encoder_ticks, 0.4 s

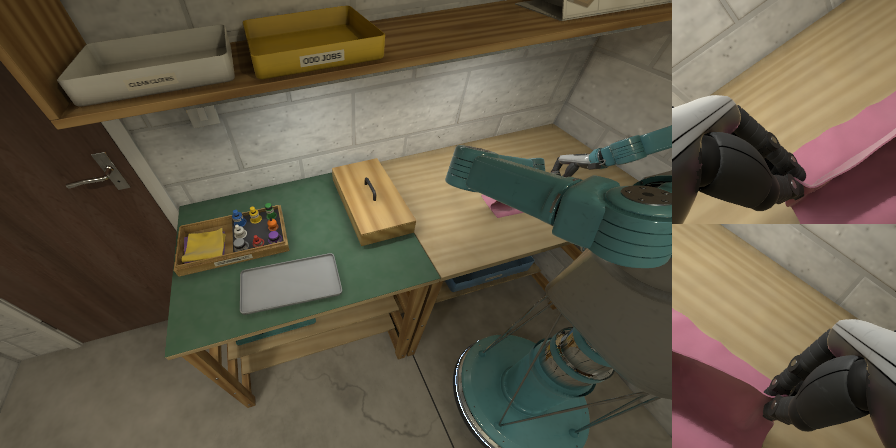R joints 87 51 -122 107 23 -38 102, 486 -216 864, 0 20 -98, 100 0 0, 0, tips 15 42 125, 22 50 126, 4 46 124. L joints 79 15 -110 93 29 -59 108, 490 -9 863, -1 -20 -98, -100 0 0, 0, tips 13 -40 125, 21 -49 125, 5 -49 126. Torso joints 362. Base. Camera -118 705 1609, 65 -13 -75, -26 -96 -6
3038,2624,658,3261,2310,1614,3207,0,15,42,125,22,50,126,4,46,124,2943,2222,791,3107,2381,1373,3278,0,13,-40,125,21,-49,125,5,-49,126,362,0,0,2048

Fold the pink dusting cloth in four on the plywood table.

3008,2586,667,3174,2315,1660,3201,0,18,67,114,19,33,118,5,41,122,2920,2196,793,3016,2383,1425,3249,0,17,-67,113,19,-33,117,5,-40,121,362,0,0,2048
